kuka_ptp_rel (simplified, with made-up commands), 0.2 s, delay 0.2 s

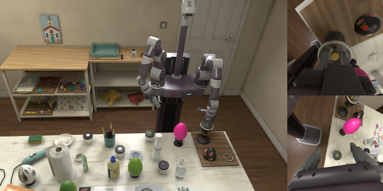R joints 38 2 23 133 47 44 -13, 289 -224 290, 18 51 -84, 87 31 38, 94. L joints -2 19 43 97 0 20 54, 399 176 157, 1 0 -100, 79 -61 0, 38. Torso joints 905. Base. Camera 1679 -464 1407, -80 8 -59, 7 100 5

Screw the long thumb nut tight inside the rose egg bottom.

R: PTP_REL {A1 0.05, A2 -0.01, A3 0.01, A4 0.01, A5 -0.02, A6 0.01, A7 -0.04}
L: PTP_REL {A1 -0.25, A2 0.13, A3 -0.20, A4 0.31, A5 -1.30, A6 -0.23, A7 27.04}
